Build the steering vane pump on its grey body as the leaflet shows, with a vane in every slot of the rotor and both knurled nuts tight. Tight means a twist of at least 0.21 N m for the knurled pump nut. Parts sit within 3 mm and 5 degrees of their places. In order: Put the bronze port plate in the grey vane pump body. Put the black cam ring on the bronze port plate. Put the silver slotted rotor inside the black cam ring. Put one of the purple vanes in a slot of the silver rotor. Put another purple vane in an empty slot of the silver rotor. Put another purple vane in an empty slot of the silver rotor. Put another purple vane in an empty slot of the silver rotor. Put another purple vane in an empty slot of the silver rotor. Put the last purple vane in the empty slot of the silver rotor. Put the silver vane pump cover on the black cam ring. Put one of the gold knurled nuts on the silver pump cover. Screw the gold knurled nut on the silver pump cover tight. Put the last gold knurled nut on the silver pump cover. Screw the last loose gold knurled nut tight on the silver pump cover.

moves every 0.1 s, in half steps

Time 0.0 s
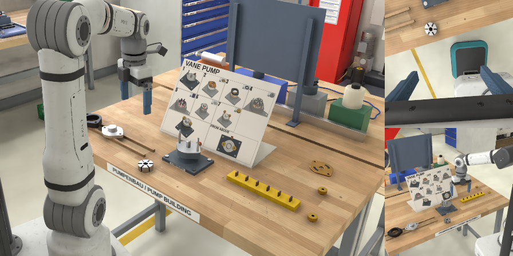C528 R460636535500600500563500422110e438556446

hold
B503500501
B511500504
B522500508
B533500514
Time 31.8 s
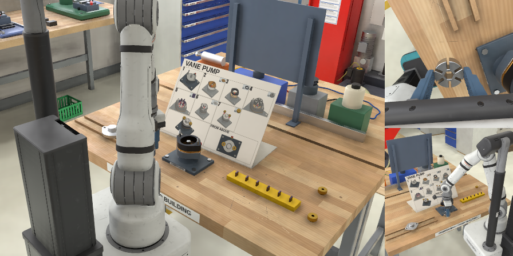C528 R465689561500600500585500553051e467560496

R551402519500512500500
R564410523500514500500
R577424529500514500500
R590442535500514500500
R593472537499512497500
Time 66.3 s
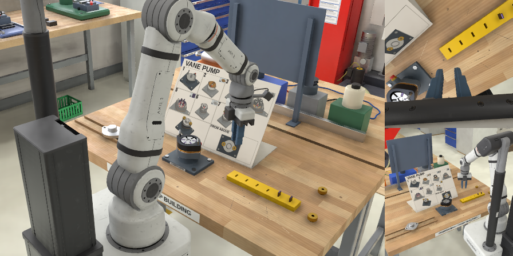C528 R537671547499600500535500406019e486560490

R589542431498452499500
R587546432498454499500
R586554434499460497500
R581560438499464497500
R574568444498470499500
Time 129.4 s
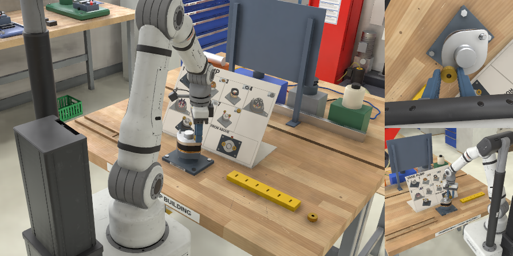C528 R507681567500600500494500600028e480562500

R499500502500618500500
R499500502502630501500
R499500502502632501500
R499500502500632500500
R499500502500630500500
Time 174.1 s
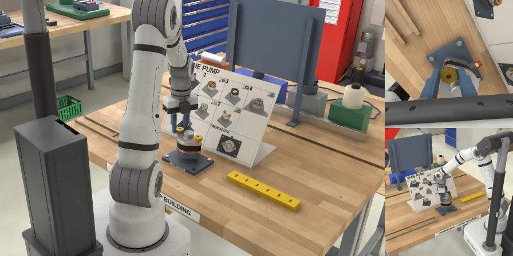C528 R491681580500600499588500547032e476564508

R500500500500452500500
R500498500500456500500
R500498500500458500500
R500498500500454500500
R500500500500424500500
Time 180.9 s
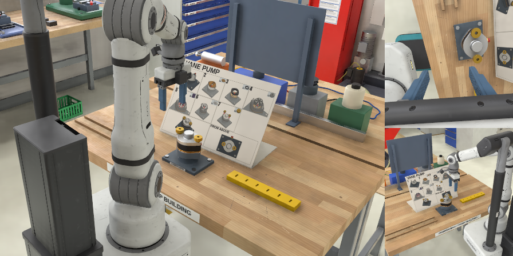C528 R486645556500600500570500571070e467556469

hold
hold
hold
hold
hold
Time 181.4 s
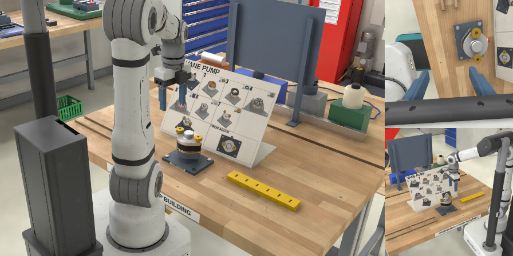C528 R486645556500600500570500571070e467556469

done
